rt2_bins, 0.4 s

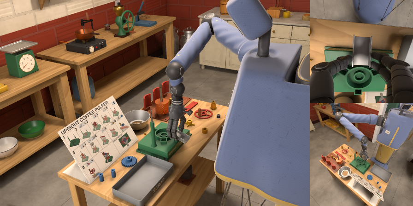R 505 -194 86, 0 6 -100, 4 100 6, 51, tips 0 -36 175, 15 37 178, -15 37 178. Base. Camera -177 1094 1057, 47 -75 -47, -86 -50 -6

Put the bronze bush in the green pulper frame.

0 128 128 130 128 128 128 163 128 129 129 128 125 129 128 125 129 128 128 128
